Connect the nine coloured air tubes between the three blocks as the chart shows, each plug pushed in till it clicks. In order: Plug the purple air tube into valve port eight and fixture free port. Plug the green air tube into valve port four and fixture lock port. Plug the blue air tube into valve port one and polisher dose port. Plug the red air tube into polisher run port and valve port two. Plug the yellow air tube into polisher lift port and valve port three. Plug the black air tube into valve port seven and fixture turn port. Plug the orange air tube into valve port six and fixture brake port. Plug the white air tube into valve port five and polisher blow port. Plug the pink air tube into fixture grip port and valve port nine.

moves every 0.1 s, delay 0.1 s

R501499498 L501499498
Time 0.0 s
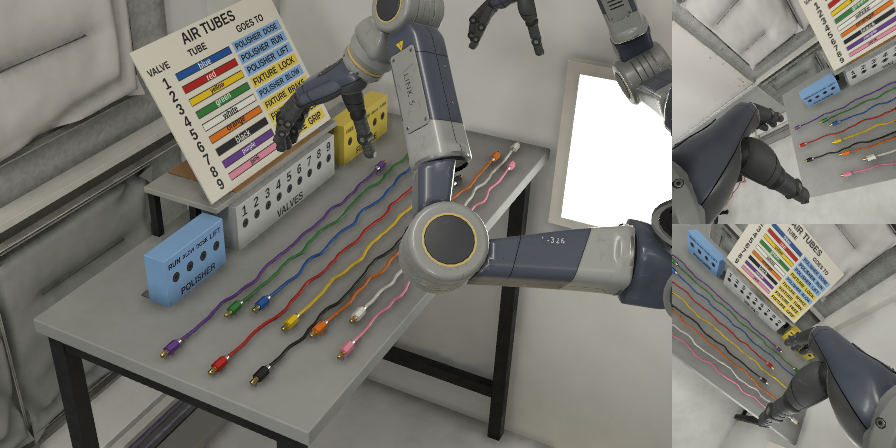C531 R578640646500600500407500537096t515488623i521606624m504606625r487607622l472604602e642654644 L499636540500600500593500463096t515512623i521394624m504394625r487393622l472396602e532637473

Lm500502500
L501500499i498500500m500519499r500511501l500502501
R501499499 L501500499i496500500m500544485r500542494l502524507
Li495500500m501556462r502564467l506554496
Lm502543456r503553448l507562468
Li498500500m502519468r502525453l504539454
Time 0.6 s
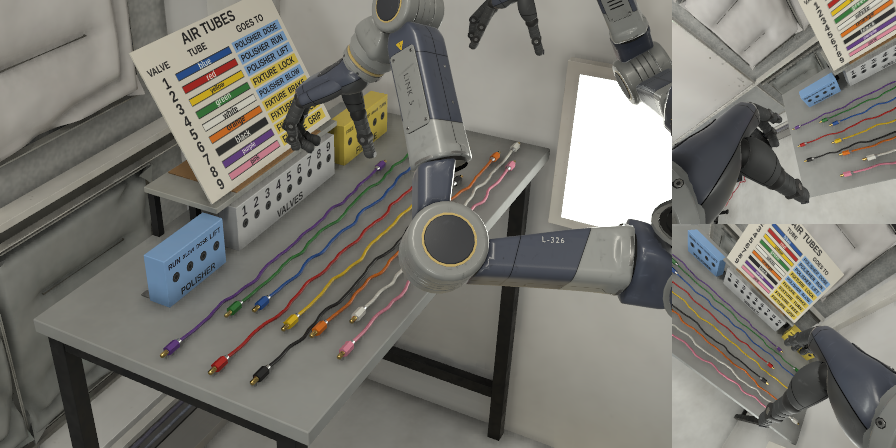C531 R578640646500600500407500537096t515488623i521606624m504606625r487607622l472604602e642654644 L499636540500600500593500463074t515512623i516395624m505452592r489456592l477449599e532637473

Ll502513462
Lm501501494l500499483
Lm500500495r500499497
Rm500498500 Lr500500498l501500498
Ri498500500m500481499r500489501l500498501 Ll501500499
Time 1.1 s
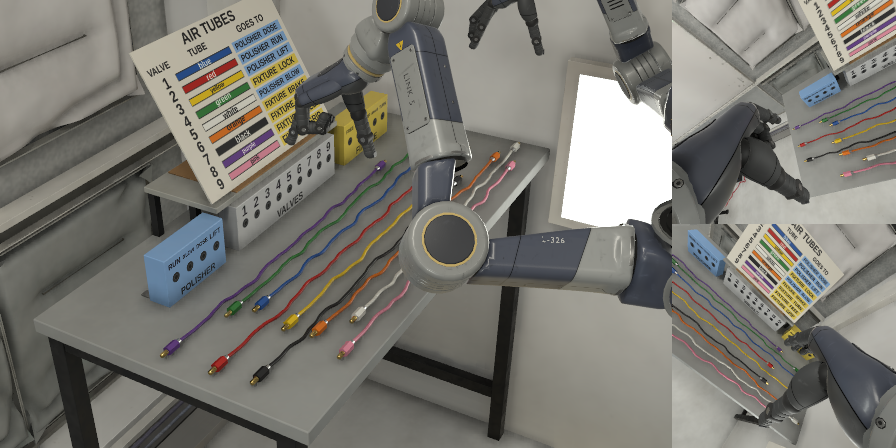C531 R578640646500600500407500537096t515488623i521606624m504606625r487607622l472604602e642654644 L499636540500600500593500463072t515512623i516395624m506456575r490460567l478461561e532637473

Ri496500500m500456485r500458494l502476507
Ri495500500m502444462r502436467l506446496
Rm502457456r503448447l507438468
Ri498500500m502481468r502476454l504461454
Rm501495486r501496475l502487462
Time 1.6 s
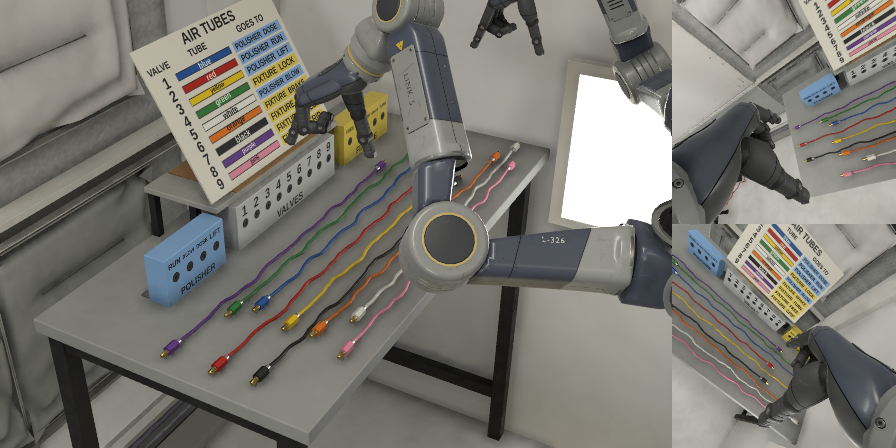C531 R578640646500600500407500537072t515488623i516604624m506545586r490540581l478542588e642654644 L499636540500600500593500463072t515512623i516395624m506456574r490460566l479461560e532637473

Rm500499493r500500493l500501484
Rt500501500i499499500m500500495r500500497l501500495 Lt500499500i500501500
Rt500509501i499491501l501500497 L499501495499500501500t500491501i499509501e500499496
Rt500512501i500489501r500500499 L497504490498500501500t500489501i500511501e501496488
Rt500515501i500485501l500500499 L493511481495500502500t500485501i500516501e502497480
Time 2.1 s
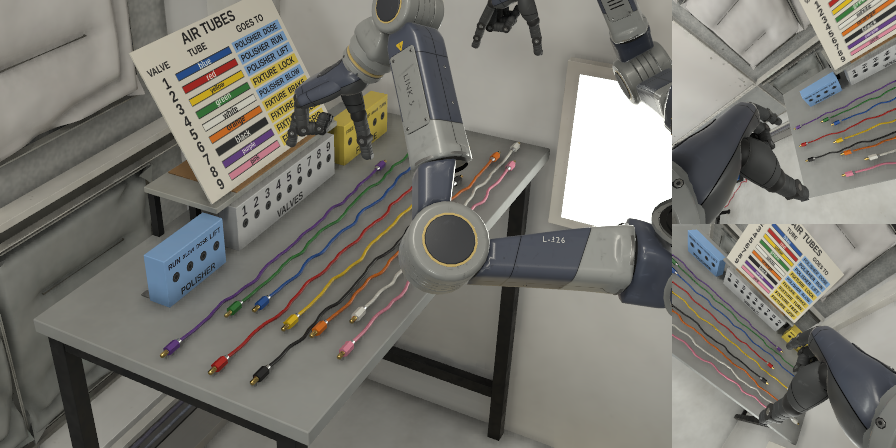C531 R578640646500600500407500537064t515493624i515599625m506544574r490540567l479539560e642654644 L498637539499600499593500463064t515507624i515400625m506456574r490460566l479461560e532636472

Rt500513500i500487500 L487517470492500503500t500487500i500514500
Rt500513500i500487500 L484520464490500503500t500487500i500513500
Rt500514500i500488500 L483524461489500504500t500487500i500513500
Rt500513500i500488500 L482526460488500504500t500487500i500513500
Rt500511500i500488500 L482527461488500504500t500489500i500512500e506511474
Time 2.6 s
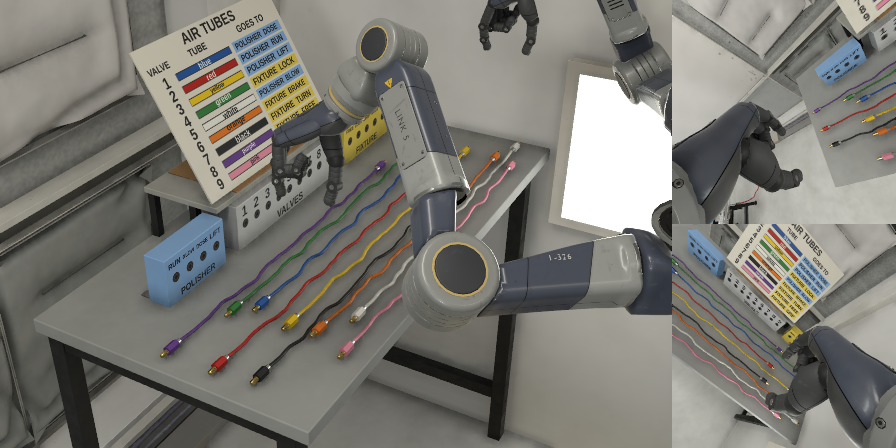C531 R578640646500600500407500537033t515514624i515579625m506544574r490540566l479539560e642654644 L489648522492598482593500463033t515487624i515422625m506456574r490460566l479461560e533639460

Rt500509500i500488500 L483527462489500504500t500491500i500512500
Rt500508500i500493500 L483527461489500504500t500492500i500504500
Rt500508500i500495500 L483527461489500504500t500492500i500504500
Rt500503500i500497500 L483528461488500504500t500496499i500506499l500500499
Ri500499500 L483529462488500504500t501485495i502519494m500500497r500499498l500500498e510510479
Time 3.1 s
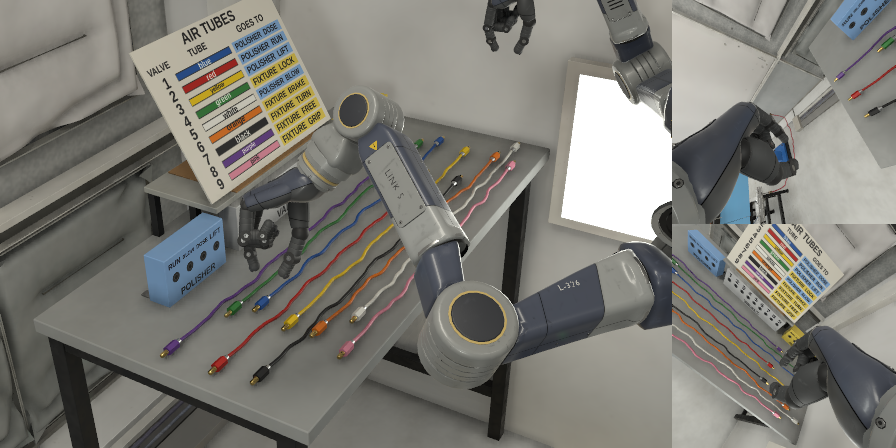C531 R578640645500600500407500537013t515527624i515567625m506544574r490540566l479539560e642654644 L478663501485591461593500463014t515473624i515433625m506456574r490460566l479461560e536647446

Rt501506498i501492498m500500499r500500499l500500499 L483529463489500504500t500497499i500503499m500500499r500499500l500500499e510514482
Rt500501500i500499500m501500500l501500500 L484528462489500505500t501487497i502510497m500500498r500499498l500500499e510520485
Rt500506499i500494499m500500499l500500499 L484529462489500505500t499505503i498490504m500500502r500500501l500500501e511518485
Rt500510497i501490497m500500497r500500497l501500498 L483530462489500504500t500499500i500502500m500500501r500501500l501500500e511515486
Rt499499500i499502500m500500501r500500501l500500501 L483530463489500504500t499508502i498491502m500500502r500500501l501500501e510512488
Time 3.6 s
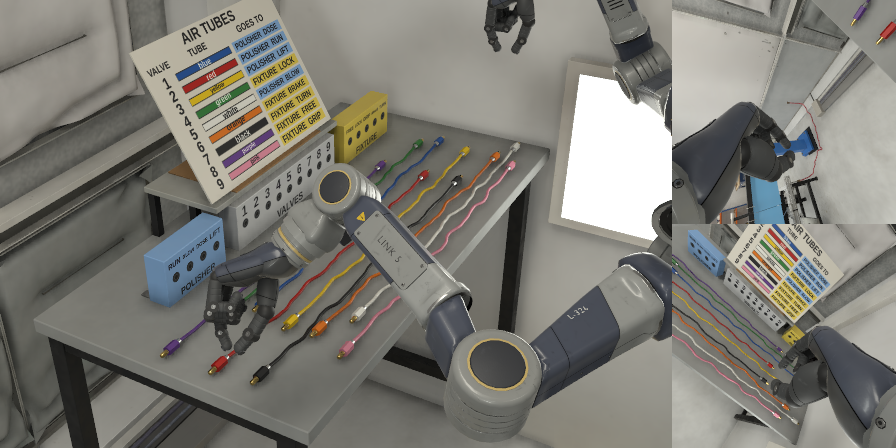C531 R578640645500600500407500537006t515531624i516561625m506544573r490540566l479539559e642654644 L467678480477579443593500463001t516465623i516442624m506456573r490460565l478461559e541655435

Rr500500501l500500501 L484530465489500504500i499495501r500500501e510512489
Rm500500502 L485528467490500504500e509511491
Rt500497501 L489523473492500503500t500502501
L493516481495500502500
L497508490
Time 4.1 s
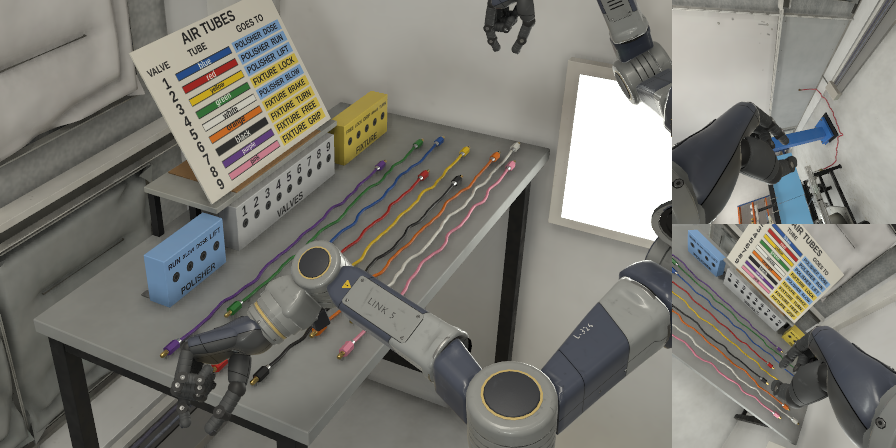C531 R578640645500600500407500537009t515529624i515564625m507544574r490540566l478539560e642654644 L458693463473566430593500464010t515471624i515436626m506456575r490460566l479461560e546661430

L500502497499500501500
hold
hold
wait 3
R502499499 L502499499
hold
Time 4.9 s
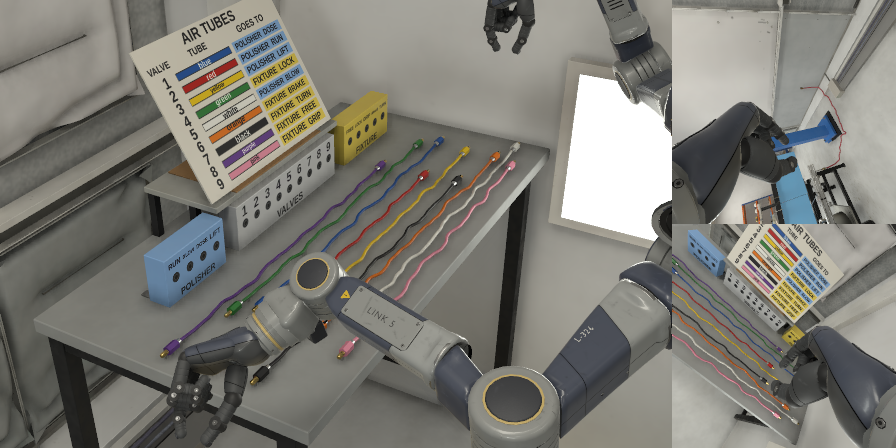C531 R578640645500600500407500537009t515529624i515564625m506544574r490540566l478539560e642654644 L457694461472564429593500464010t515471625i515436626m506456575r490460566l479461560e547663429

hold
hold
R500500499
R496502500
R490507503501502500500e490506498
R483513505502503499500e485509497
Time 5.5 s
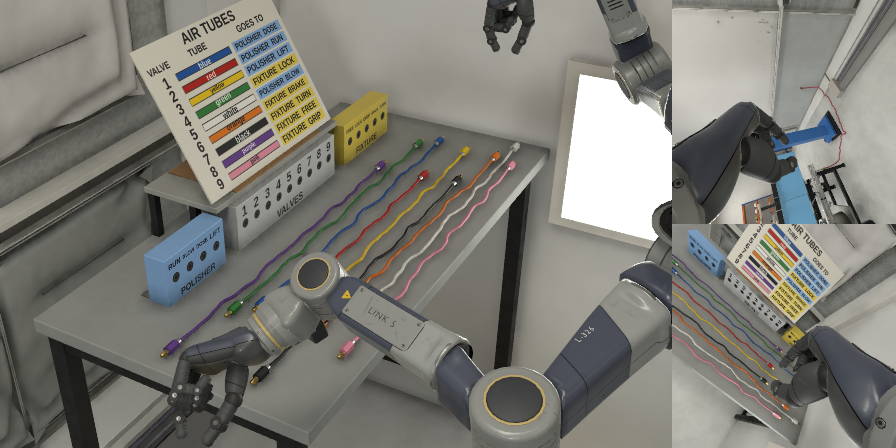C531 R577641646500600500407500537009t515529624i515564625m506544574r490540566l478539560e641655644 L457694461472564429593500464010t515471625i515436626m506456575r490460566l479461560e547662429

R475518505502503498500e478513495
R469523505503504497500e473515493
R464529504505504496500e470517490
R462533502507504495500e467521486
R460537498509504495500e464524481
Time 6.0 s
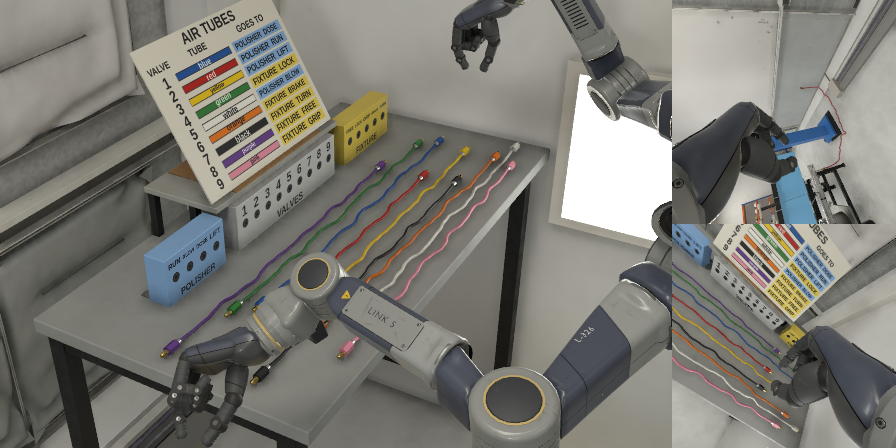C531 R563652649505600504410503543009t515529624i515564625m506544574r490540566l478539560e630661641 L457694461472564429593500464010t515471625i515436626m506456575r490460566l479461560e547663429

R459541493511503494500e464525477
R459543487514502492500e465525474
R462542482516500492500e467525471
R465539478518498492500e471525469
R469536474519497492500e475523467
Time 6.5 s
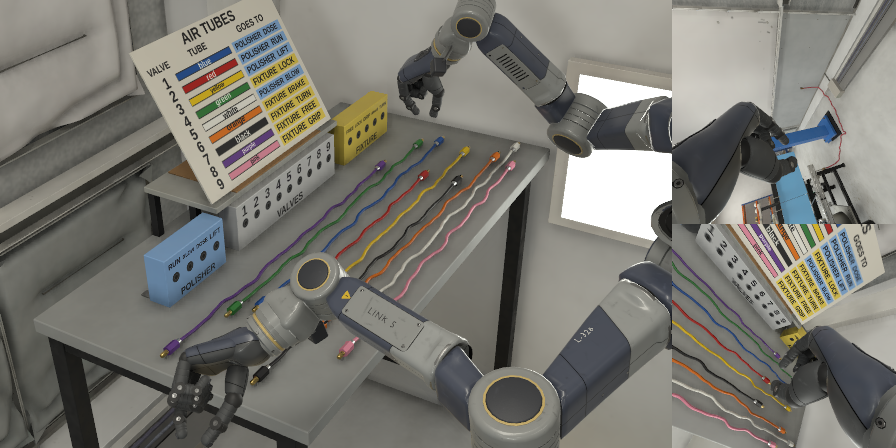C531 R541674647520595524413506548009t515529624i515564625m506544574r490540566l478539560e610675629 L457694461472564429593500464010t515471625i515436626m506456575r490460566l479461560e547663429

R473532471519496493500e479522467
R477527470519495495500e483520469
R481522470519494495500e488518472
R485517472517494496500e491515475
R489512475514494497500e494512479
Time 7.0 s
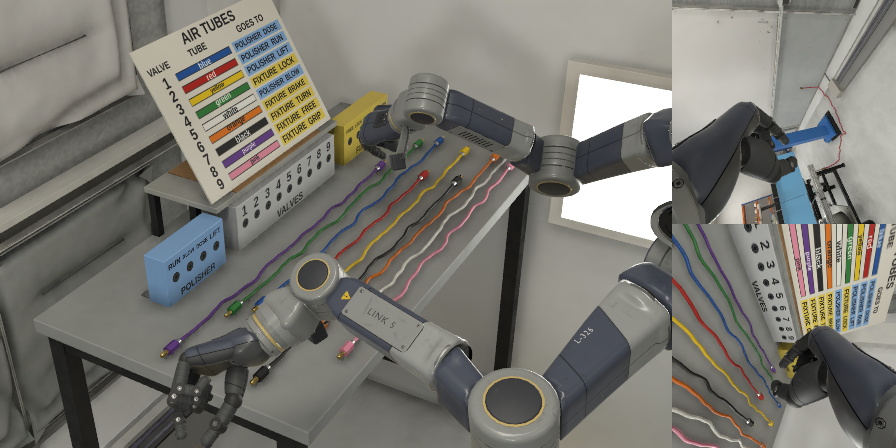C531 R525690633530577557410503543009t515529624i515564625m506544574r490540566l478539560e599686613 L457694461472564429593500464010t515471625i515436626m506456575r490460566l479461560e547663429

R493509480510495498500e496509484
R496505487507497499500e498506489
R499502494504498500500
hold
R501500501
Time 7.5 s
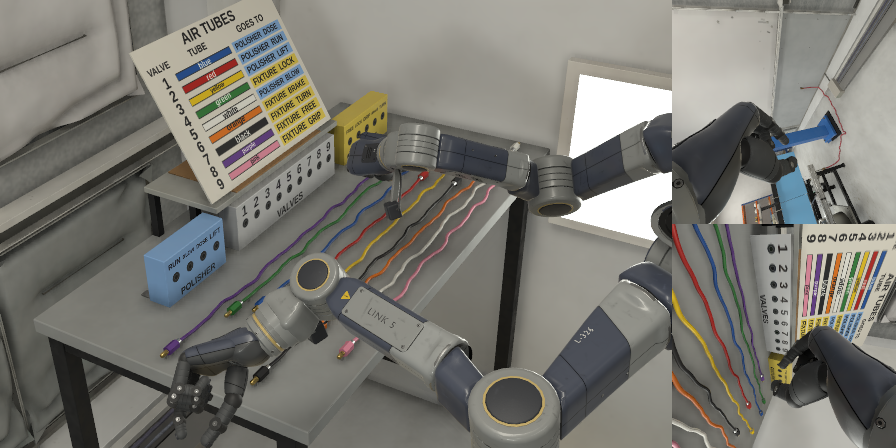C531 R520694624528564572407500536009t515529624i515564625m506544574r490540566l478539560e597690605 L457694461472564429593500464010t515471625i515436626m506456575r490460566l479461560e547662429

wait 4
R502499501
hold
R502500501
hold
hold
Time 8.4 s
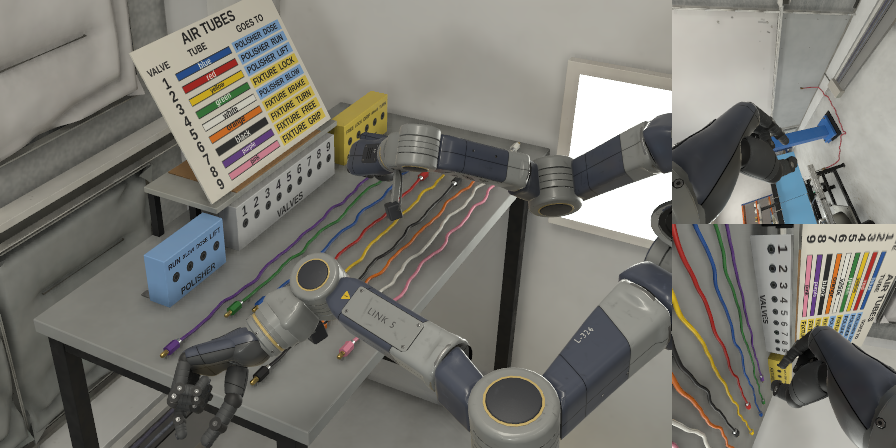C531 R521694625527564572407500536009t515529624i515564625m506544574r490540566l478539560e597690606 L457694461472564429593500464010t515471625i515436626m506456575r490460566l479461560e547662429

hold
B504495497
B511486492
B519475487
B527465481
B533458477
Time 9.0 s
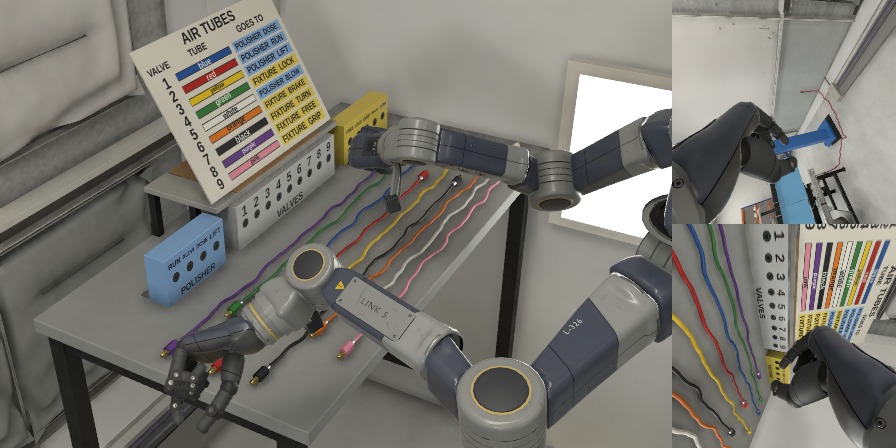C531 R521693633529564572407500538009t515529624i515564625m506544574r490540566l478539560e597690614 L454694471470565430592500462010t515471625i515436626m506456575r490460566l479461560e543662438

B536454475
B536453474
B533455475
B529461479
B524469483
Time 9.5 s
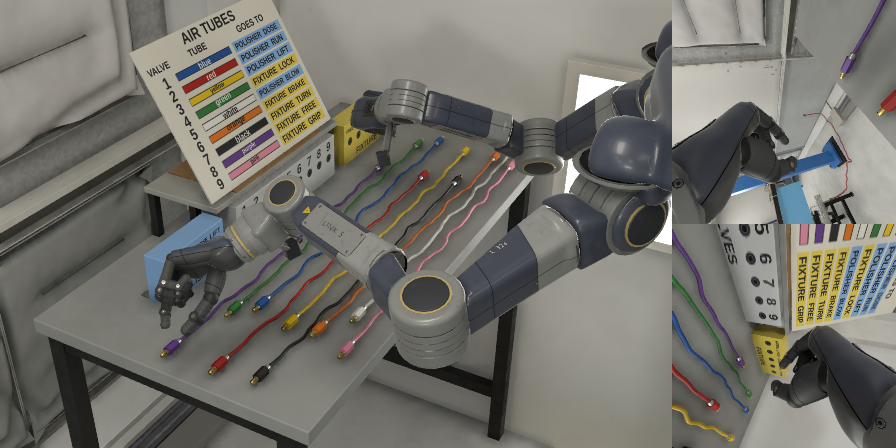C531 R526694679536564568412500547009t515529624i515564625m506544574r490540566l478539560e600691653 L442694525464564433588500452010t515471625i515436626m506456575r490460566l479461560e527662484

B517479488
B508491494
hold
hold
hold
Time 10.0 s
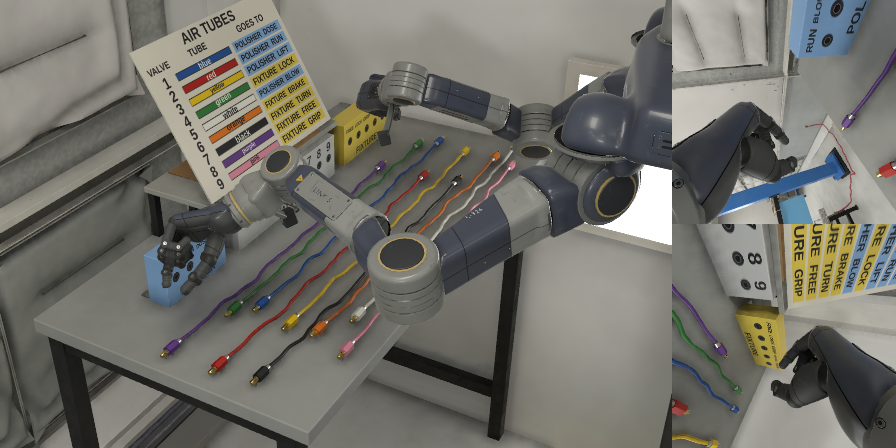C531 R528694692538564566413500550009t515529624i515564625m506544574r490540566l478539560e601691661 L440694540462564434586500450010t515471625i515436626m506456575r490460566l479461560e524662494

hold
hold
hold
hold
hold
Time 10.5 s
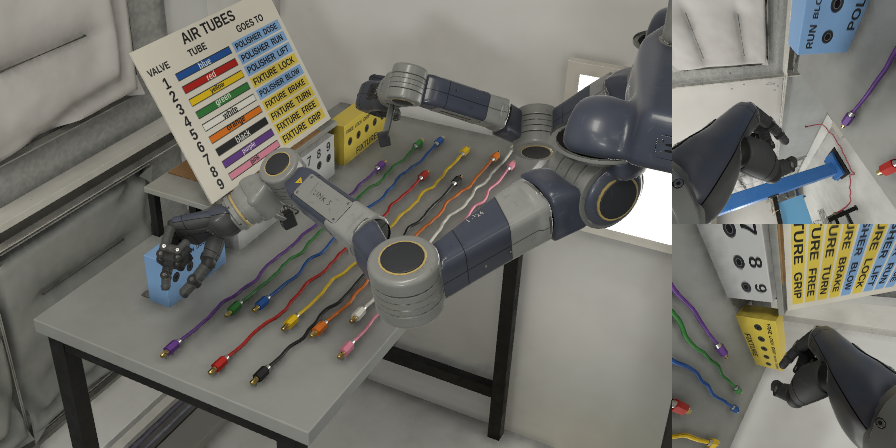C531 R528694692538564567413500550009t515529624i515564625m506544574r490540566l478539560e601690661 L440694540462564434586500450010t515471625i515436626m506456575r490460566l479461560e524662494

hold
R500505502 L500505502
R498513504 L498512504
R496524506 L496522507
R494532507 L494531509
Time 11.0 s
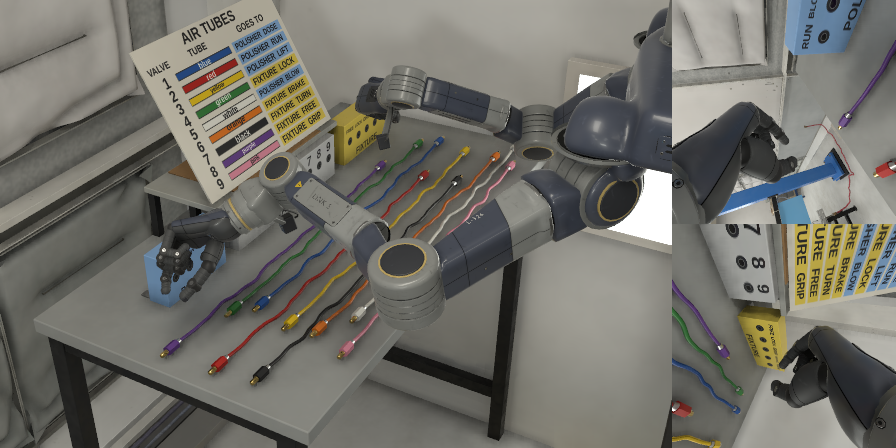C531 R527697692538564567413500550009t515529624i515564625m506544574r490540566l478539560e601691660 L440697540462564434586500450010t515471625i515436626m506456575r490460566l479461560e524664495

R494535508 L494535509
R495533507 L495533508e498512514
R497525505 L497524505
R499515502 L499514503
R501506501 L501506501
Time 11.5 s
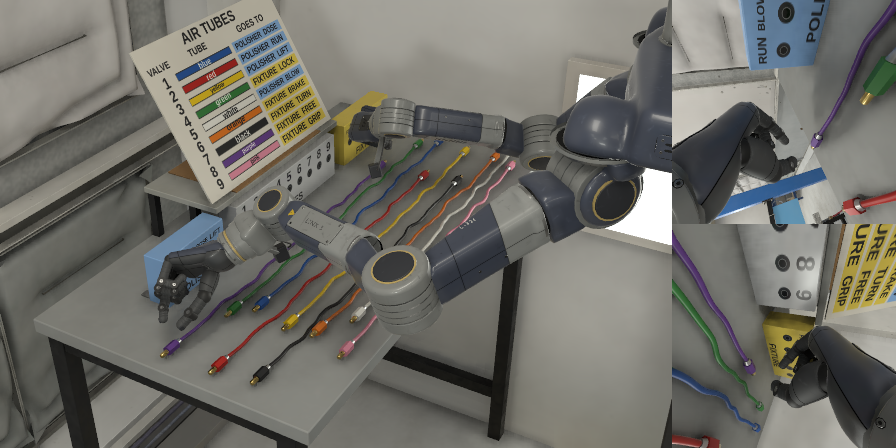C531 R524714696538564567413500550009t515529624i515564625m506544574r490540566l478539560e603695658 L436714544462564434587500450010t515471625i515436626m506456575r490460566l479461560e524671501

R501501500
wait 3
L501499500
L501499501
hold
hold
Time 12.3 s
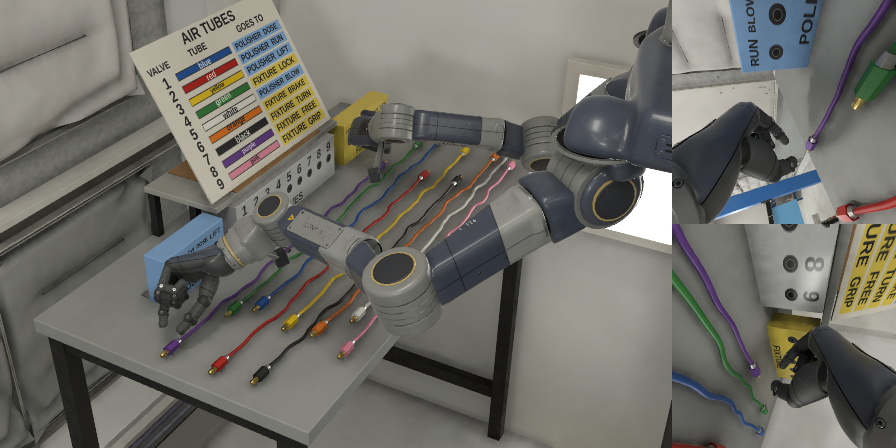C531 R524715696538564567413500550009t515529624i515564625m506544574r490540566l478539560e604696657 L436716545461564434586500450010t515471625i515436626m506456575r490460566l479461560e524672502

hold
R501503500 L501502500
R501508500 L501507500
R501513500500501500500 L501512500
R501516500 L501516500
R501516500 L502516500
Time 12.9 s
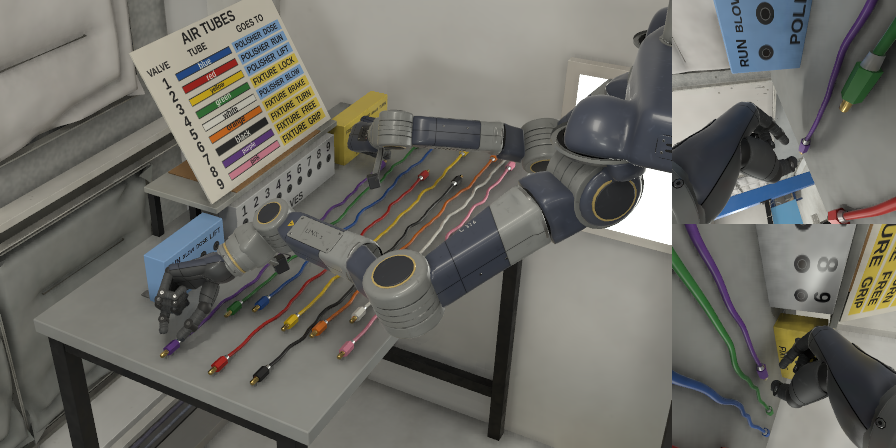C531 R523721696539564566414500550009t515529624i515564625m506544574r490540566l478539560e604697656 L436721545462564434586500450010t515471625i515436626m506456575r490460566l479461560e524674503

R502515500 L502514500
R502511500 L502510500
R502507501 L501506500
L501503500
R501501500
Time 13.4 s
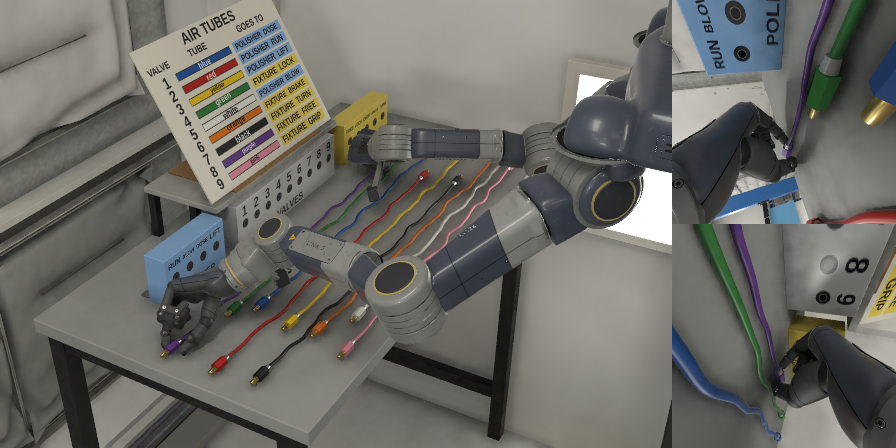C531 R524726696539564566414500550009t514529624i515564625m506544574r490540566l478539560e605698655 L436726545461564434586500450010t514471625i515436626m506456575r490460566l479461560e525677504

hold
hold
Rt501504500i500498500 L501500500t501495500i501505500
Ri500497500 L501499500t501494500
Rt501505500 Li501506500
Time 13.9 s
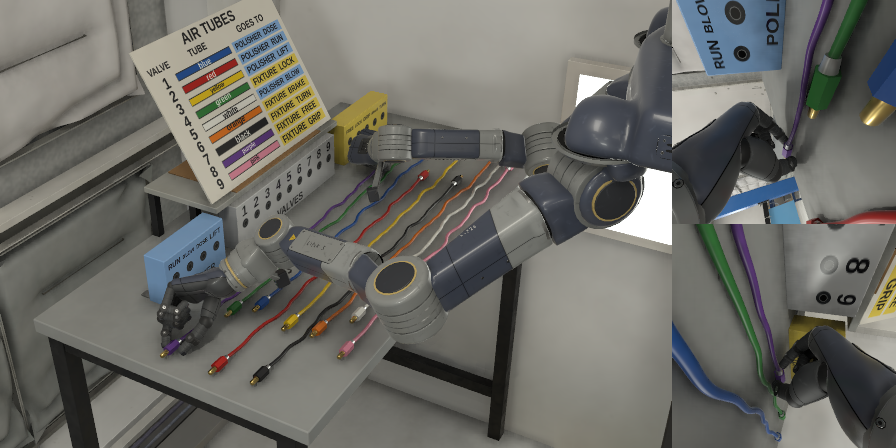C531 R524726696539564566414500550008t514531624i515563625m506544574r490540566l478539560e604698655 L436726545461564434586500450008t515469625i515437626m506456575r490460566l479461560e525677504

Rt501504500i501496500 Lt500495500i501507500
Rt501504500i501496500 Lt500499500i500504500
Rt500504500i500495500 Lt501491497i502510496m500500499r500500499l500500499
Rt501500500i500498500 Lt502483493i503518492m500500497r500500497l500500497
R502500501t501508497i502490497m500500499r500501499l501500499 L502499500t502478492i504521491
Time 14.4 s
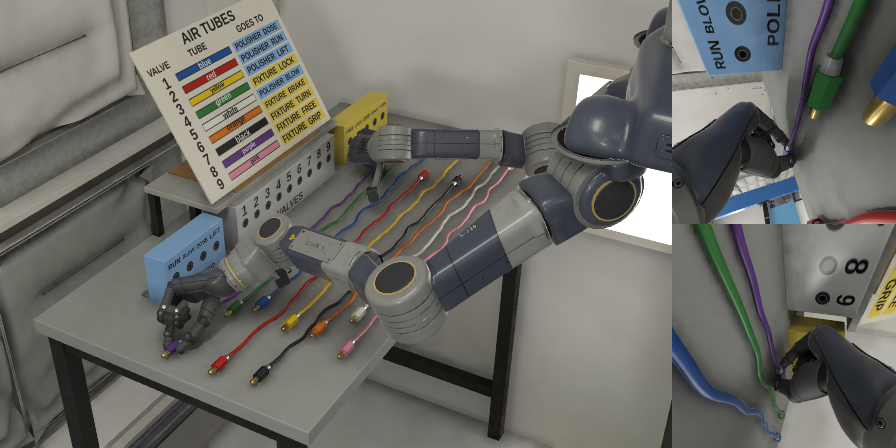C531 R523726696538564567414500550002t515535625i515562626m506543574r490540566l478539560e604698655 L436726545461564434586500450002t515466625i516441626m506456574r490460566l479461559e525677504

R502498501t502516494i503482493m500500497r500500497l501500497 L502497500t502482493i503518493m500500497r500500497
R502494500t502522491i504478490 L501493500t502485495i503515494m500500497r500500497l501499498e497494500
R502489500t502518493i503482493m500500497r500500497 L501488500t501491497i501510497m500500497l501499498
R502487500t501511496i502490496m500500497r500500497l501501497 L501486500m500500497r500500497l501499498
R502491500t501508497i501492497m500500497 L502491500m500500497r500500497l500500498
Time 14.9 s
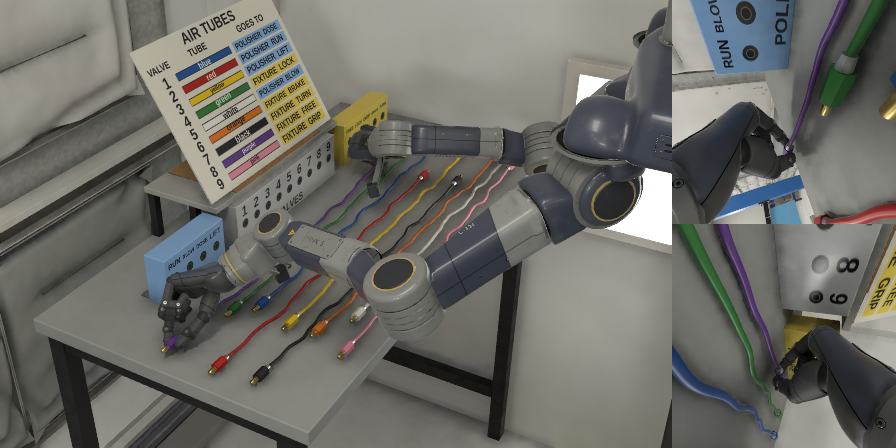C531 R524722696539564566414500550000t515536624i516559625m507544570r490540562l479539556e604698656 L436722545461564434586500450002t515465624i516441626m506456569r490460561l479460555e524674503

Rm500500497r500500497 Lm500500497l500500498
Rm500500497r500500497l500500498 Lm500500497r500499497l500500498
Rm500500497l500500498
Lm500500497l500499498
R501498500t501511497i502489497m500500497r500501498l500501498 L501497500t502487496i502512495r500499499
R502493500t501513496i502488496 L502493500t502486496i502514495m500499498
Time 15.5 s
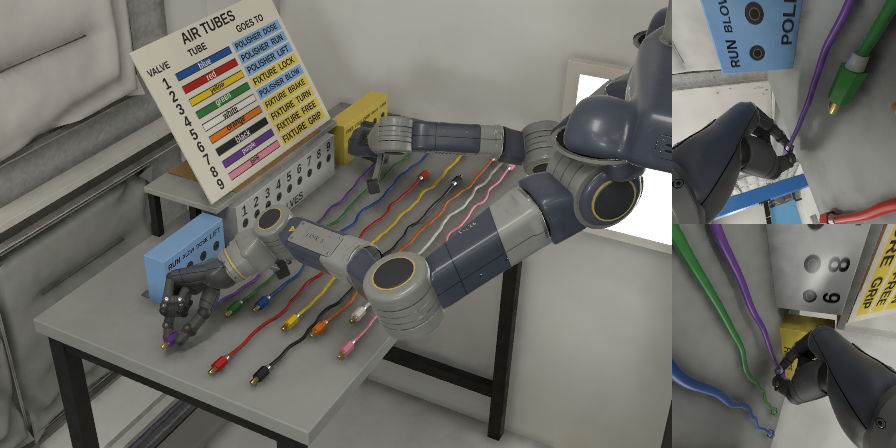C531 R524722696539564566414500550001t515536624i516560625m507544566r490540559l479540553e604697656 L436721545462564434586500450002t515465624i516441626m507456565r490459557l479459552e524674503

R505486498m500501498 L505486499r500499499l500499499
R511477495m500501498r499501499l500501499e502497507 L510477495r499499499
R518471491i502487496 L518470491
R529471485500499500500t501515495i502485495r499502499 L529471486500501500500t502484494i503516494r499499499e510491474
R539476479500498500500t502518493i503482493 L538476482500502500500t502481493i503519492r500499500e517494468
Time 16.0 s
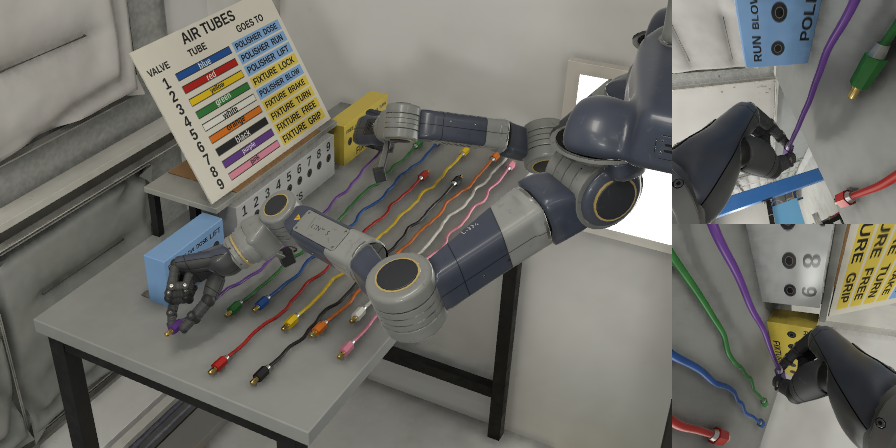C531 R528713694538564566413500550001t515536624i516560625m507545563r490541557l478541551e606697658 L440712542461564434586500450002t515465624i516441626m507455563r490458556l478458551e526672497

R546484476500497500500t502521492i504479491 L545484478500503500500t502478491i504522490e525499464
R547491475500497500500t503524490i505476489 L548491478500504499500t503476490i505525489e529501464
R544494476500495499500t503526488i505474487 L545494482499505499500t503473488i505527487e529501469
R534494482500493499500t503528487i505473487 L538494492499507498500t504471487i504529485
R515491493500491499500 L525491513498509496500
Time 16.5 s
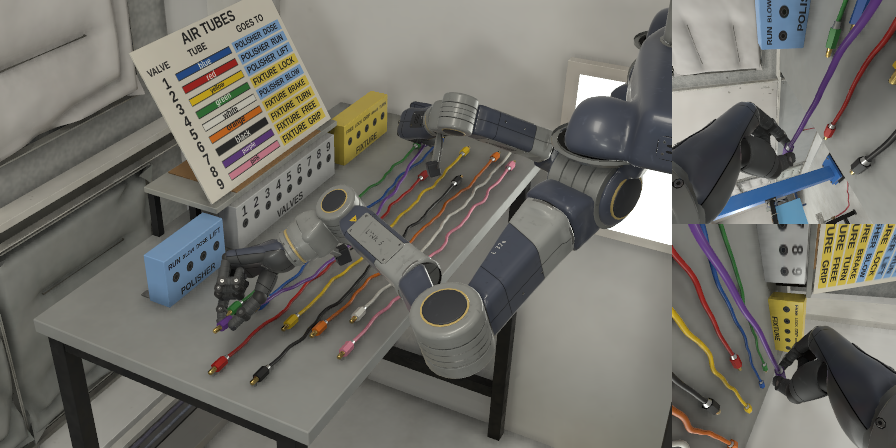C531 R551704679532564570409499542000t515537624i516559625m507545562r490542556l478542551e623708654 L464704530456564437582500442001t515464624i516442625m507455563r490457556l478458551e541670475

R498488503500489499500 L512488532497511494500
R486487510500488499500t502519492i503481492r500501499 L503486546497513492500t505472487i506528486e471484522
R480487513499487500500t502512496i502487496 L500486552498513492500t504480492i504521491m500500499r500500499e468482527
R480488513499486500500t502515494i502484494 L501487554498514493500t502487495i502513495e470485530
R482490512500486500500t503519493i502481492 L503489554499514493500t502487496e474490531
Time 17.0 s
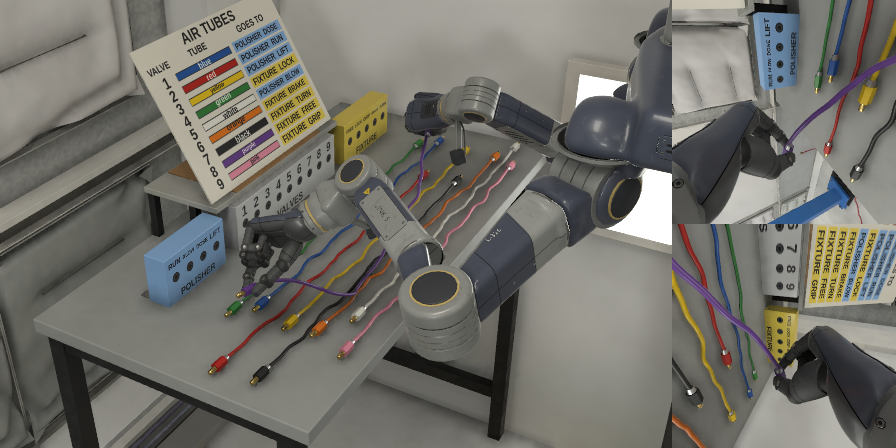C531 R546697682516564575402500521001t515536624i517560625m507545562r490543556l478542551e624705659 L469697551450567445566488426001t515464624i516442625m507455563r490457556l478458550e529663486

R484492512500485501500t503522491i503478490 L505491554500514493500t503484494i503515494e477491532
R484494511500484501500t504525490i505475489 L506493554500515494500t503481493i503519492e480492532
R485495511500485500500t504528487i505473487 L508494553501515495500t504478491i504521491e483493532
R486496511500485500500 L509495553502515495500t504475489i505524489e486496531
R488496510500484501500 L510496553503515496500t504472487i505527487e488497532
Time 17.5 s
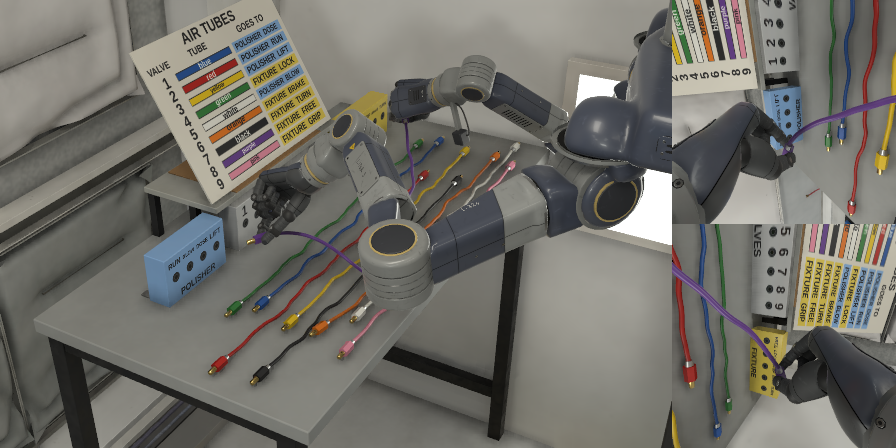C531 R536694689495564576400501493000t515537624i516559625m507545562r490543555l478542551e627702665 L472694582445573459541480411001t515465624i517442625m507455562r490457555l478458550e519658504

R490498509500484501500 L512497553503515497500t505471487i505529486
R490498508500484501500 L513497552503516498500t505471487
R491499508500484500500 L514499551504516498500
R492500507499484500500 L515501551505515499500e496502528
R493501507499484500500 L516501551505515500500e497501528
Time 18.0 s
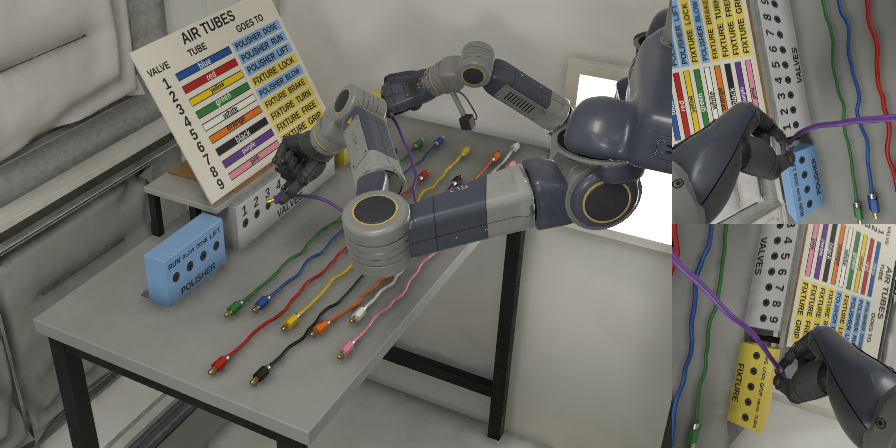C531 R529693693474564572406501466000t515537623i517559625m507545562r490543555l478542551e631700668 L479693608440577478515483403001t515464624i516442625m507455562r490457555l478458550e516659518

R494503507500483500500 L517502550505516501500e499504528
R494504506500483501500 L518504550505516501500e501508528
R494505506500484501500 L518505549506516502500e502508528
R494507506500484500500t505524489i504475488 L518507548506516503500e503508527
R494509505500484500500t504520492i503479491 L518510547506516505500e504508527
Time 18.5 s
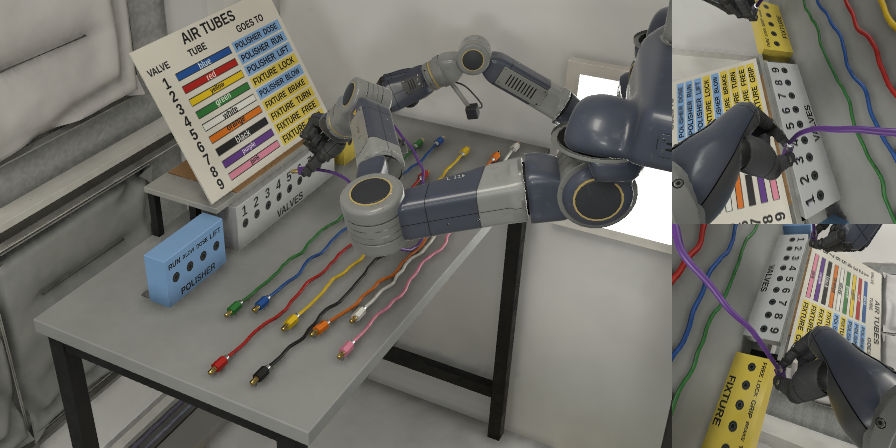C531 R524696698452564559423500437000t515537623i517559625m507545562r490543555l478542551e635695673 L490696640437577506482493402001t515464624i516442625m507455562r490457555l478458550e517662537

R495511505500485500500t503512496i501488495 L518512546506515505500
R495514505500486500500t502512496i502488496 L516516542505514505500
R495518504500486500500 L514519538505513506500
R496520503500488501500t501512496 L513522534505512506500
R496521502500490501500 L511523528504510505500
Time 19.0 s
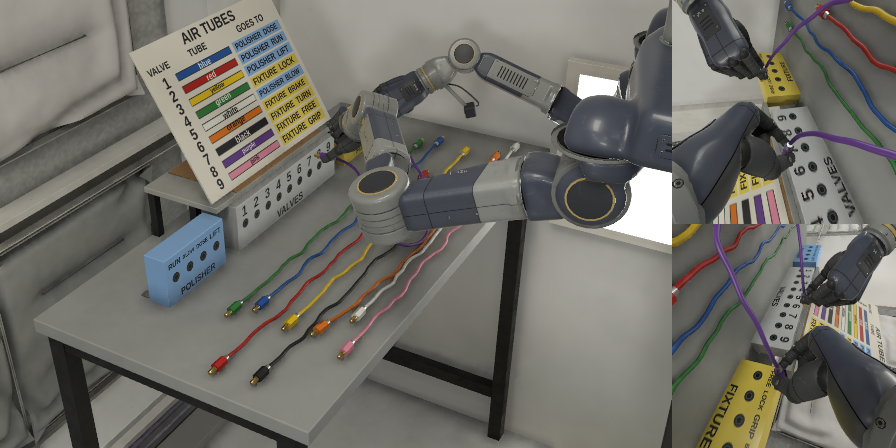C531 R521703700439565545441500419001t516537624i516560625m507545562r490543555l478542551e633694675 L499703663435570528459498409001t515464624i516442625m507455562r490457555l478458550e520666548

R497522501500493500500 L507523520503507504500
R497519501500495500500 L503520512502504503500e507507511
R498514500 L501515504e504503506
R499508499 L500508500501501500500t505475490i505524489
R501503498 L501503498t504483494i503516494
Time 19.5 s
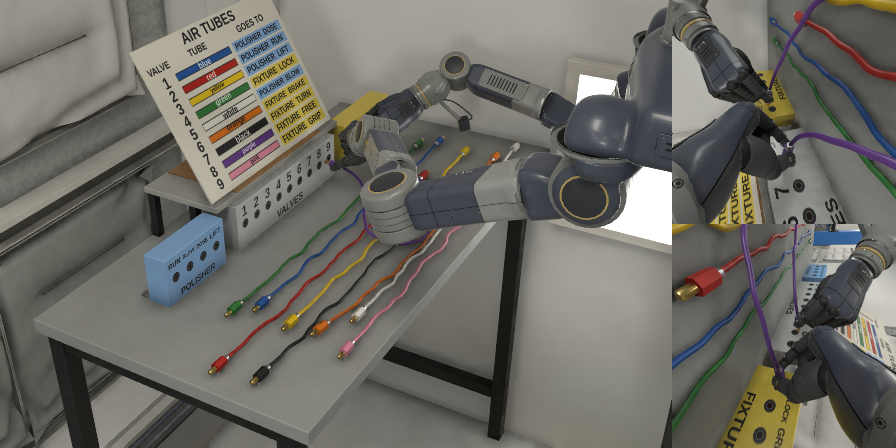C531 R519714702433564537451499413001t516536624i517560625m507545562r490543555l478542551e630695673 L502714674434565538449499414001t515464624i516442625m507455562r490457555l478458550e525671556

R501500499 Lt504487496i502513496
Li502513495
hold
hold
hold
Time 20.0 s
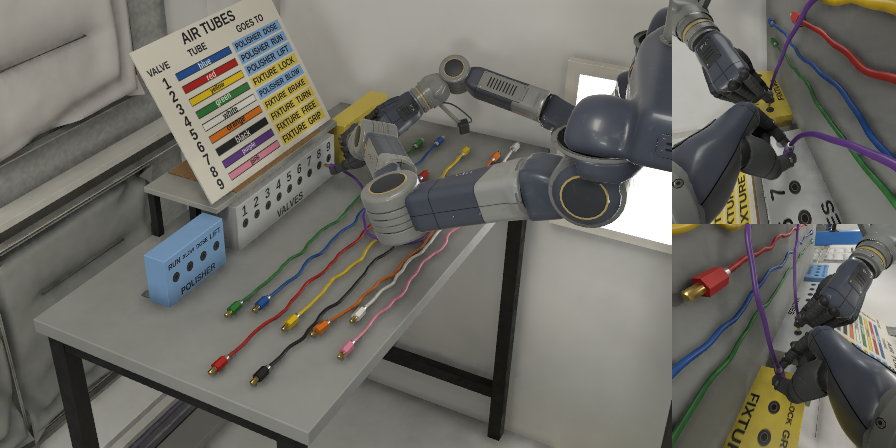C531 R519715702433564537451499413001t516536624i517560625m507545562r490543555l478542551e630695673 L502715674435565539449500414002t516466624i516442625m507455562r490457555l478458550e525671555

R500498498 L501499497
R500498497
Lt501485495i502512496
hold
hold
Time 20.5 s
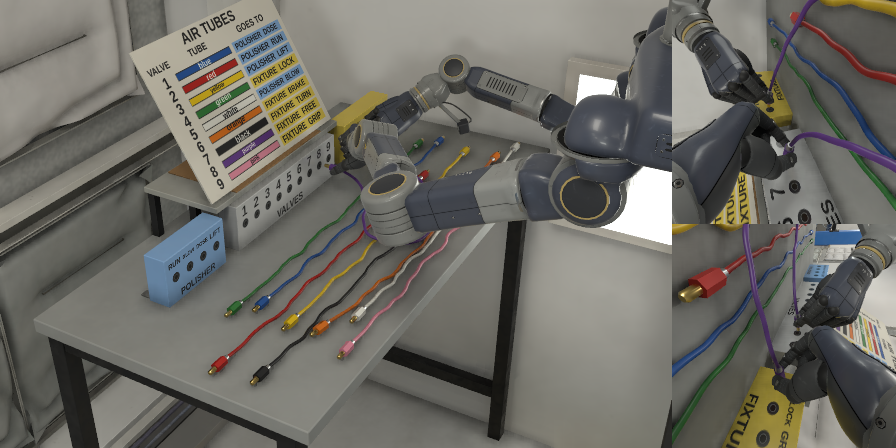C531 R518715701433564537451499413001t516536624i517560625m507545562r490543555l478542551e630695673 L502715674435565539449500414002t516466624i516442625m507455562r490457555l478458550e525671555

hold
hold
hold
hold
hold
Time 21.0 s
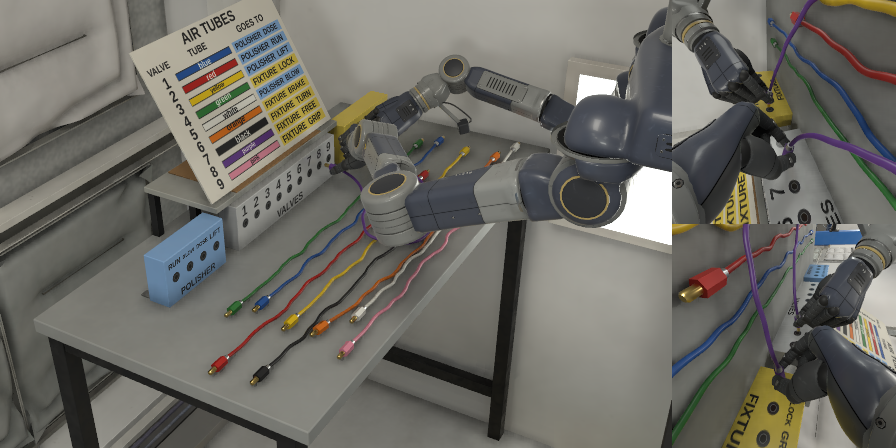C531 R518715701433564537451499413001t516536624i517560625m507545562r490543555l478542551e630695673 L502715674435565539449500414002t515465624i516442625m507455562r490457555l478458550e525671555

hold
hold
hold
hold
hold
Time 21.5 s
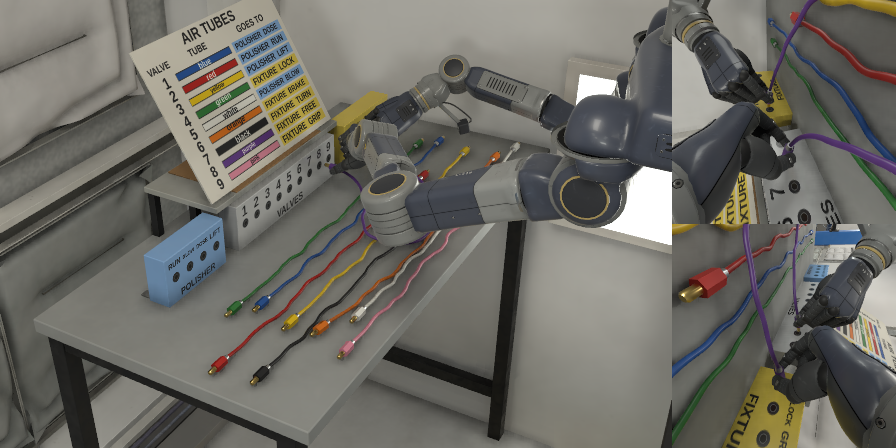C531 R518715701433564537451499413001t516536624i517560625m507545562r490543555l478542551e630695673 L502715674435565539449500414002t515465624i516442625m507455562r490457555l478458550e525671555

hold
hold
hold
R499499499500500498500 L500499498499499499500
R499499500499499497500 L498499499498498498500
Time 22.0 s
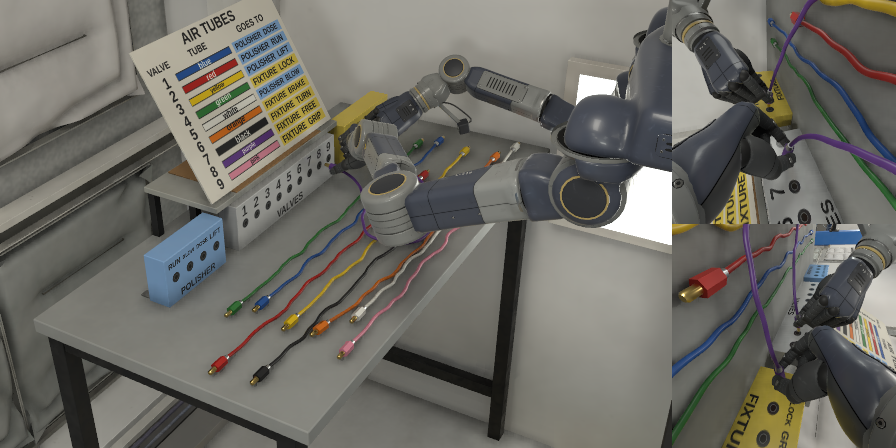C531 R518715702433564537451500413001t516536624i517560625m507545562r490543555l478542551e630695673 L502715674435565539449500414002t515465624i516442625m507455562r490457555l478458550e525671555

R499499501499499497500 L498499499498498497500
R498499501499499498500 L498499499499498496500
R496499500 L496498500
R495499500 L495499502
R495499502 L495499502
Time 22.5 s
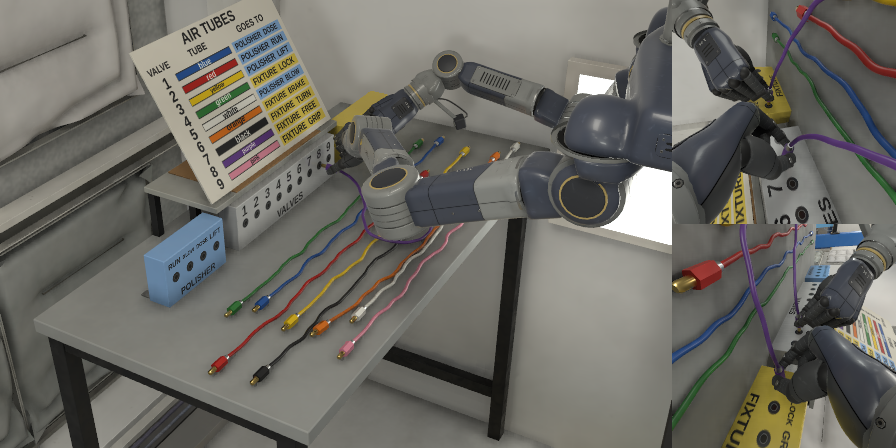C531 R517715702435568535452500412001t516536624i517560625m507545562r490543555l478542551e627692674 L500715674437569535451500413002t515465624i516442625m507455562r490457555l478458550e525670557

R495498502 L496499501
L498499500
hold
Rt500515495i502484494 L500499499500499500500
R500500500t499511496i501487495
